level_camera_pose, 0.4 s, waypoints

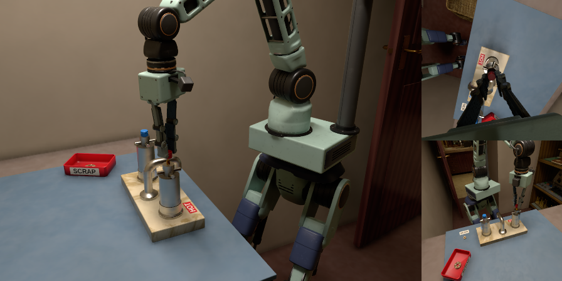R -105 353 807, 1 100 1, -52 1 -85, 20. Base. Camera 581, 0 39 92, 100 0 0
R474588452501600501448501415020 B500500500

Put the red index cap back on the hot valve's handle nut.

R474589452501600501448501415000
